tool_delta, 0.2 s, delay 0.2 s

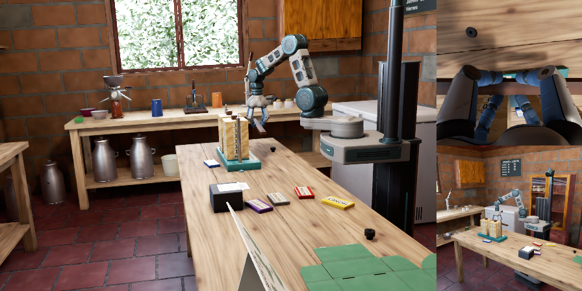R 195 378 2104, 0 100 0, -68 0 -73, 39, tips 0 -29 155, 29 0 156, 0 29 156, -29 0 156. Base. Camera 567, -1 22 97, 100 5 0

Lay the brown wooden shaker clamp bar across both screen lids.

R471544415500500495486t500524488i463500478m500462477r539500476 B500500500
